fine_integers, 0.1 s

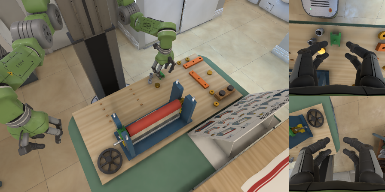R 516 -357 263, 0 1 -100, -20 -98 0, 33, tips 18 -25 147, 18 24 146, -18 24 147, -18 -24 146. L 343 223 70, 0 0 -100, -3 100 0, 46, tips 18 31 147, 18 -31 147, -18 -31 147, -18 32 147. Base. Camera 851 -181 800, -48 26 -83, 51 86 -3
51648,-35665,26327,-31210,3122,13,3261,1841,-2465,14677,1842,2396,14647,-1842,2442,14662,-1842,-2390,14645,34264,22347,6983,-450,31409,-12,4607,1800,3084,14677,1842,-3123,14684,-1842,-3121,14689,-1842,3171,14724,0,0,0

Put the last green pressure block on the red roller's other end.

51622,-35658,26337,-31208,3122,14,3245,1841,-2433,14702,1842,2428,14655,-1842,2474,14669,-1842,-2424,14654,34412,22228,5346,-313,31420,-5,4580,1801,3091,14674,1842,-3145,14684,-1842,-3145,14690,-1842,3140,14720,6,6,-1
